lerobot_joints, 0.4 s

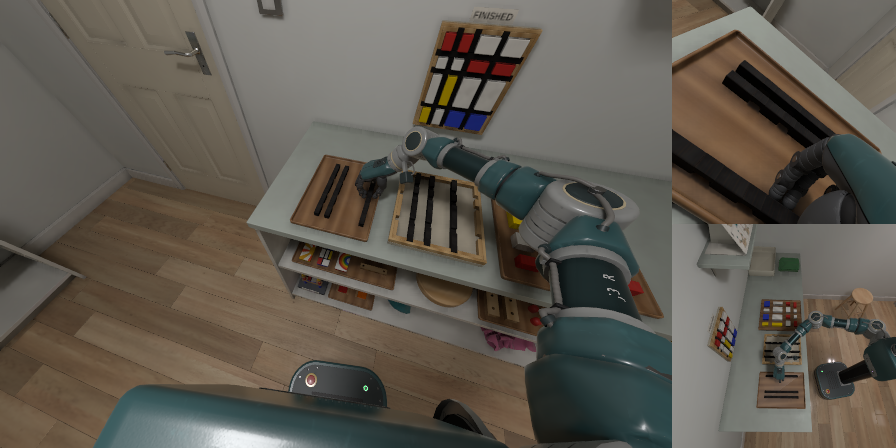R joints 80 29 -94 65 115 -54 -56, 632 -41 22, 0 -1 -100, 17 98 -1, 19, tips 15 30 124, 24 64 125, 6 64 125, -10 40 66, -22 39 60. Torso joints 642. Base. Camera 127 6 553, 58 7 -81, 12 -99 0
{"j1.pos": 79.7, "j2.pos": 29.1, "j3.pos": -93.6, "j4.pos": 65.1, "j5.pos": 115.1, "j6.pos": -53.8, "j7.pos": -56.1, "grip.pos": 20, "thumb_x.pos": 14.9, "thumb_y.pos": 29.9, "thumb_z.pos": 124.4, "index_x.pos": 23.7, "index_y.pos": 63.6, "index_z.pos": 125.0, "middle_x.pos": 6.5, "middle_y.pos": 64.1, "middle_z.pos": 125.4, "ring_x.pos": -9.8, "ring_y.pos": 39.8, "ring_z.pos": 65.9, "little_x.pos": -21.5, "little_y.pos": 39.2, "little_z.pos": 59.7, "t1.pos": 642.1, "forward.pos": 0.0, "left.pos": 0.0, "turn_left.pos": 0.0}

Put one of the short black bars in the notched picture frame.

{"j1.pos": 79.6, "j2.pos": 29.1, "j3.pos": -93.6, "j4.pos": 65.0, "j5.pos": 115.1, "j6.pos": -53.8, "j7.pos": -56.1, "grip.pos": 0, "thumb_x.pos": 14.9, "thumb_y.pos": 34.8, "thumb_z.pos": 124.4, "index_x.pos": 23.7, "index_y.pos": 59.6, "index_z.pos": 125.0, "middle_x.pos": 6.5, "middle_y.pos": 59.1, "middle_z.pos": 125.4, "ring_x.pos": -9.8, "ring_y.pos": 39.9, "ring_z.pos": 65.6, "little_x.pos": -21.2, "little_y.pos": 38.8, "little_z.pos": 59.4, "t1.pos": 642.1, "forward.pos": 0.0, "left.pos": -0.1, "turn_left.pos": 0.0}
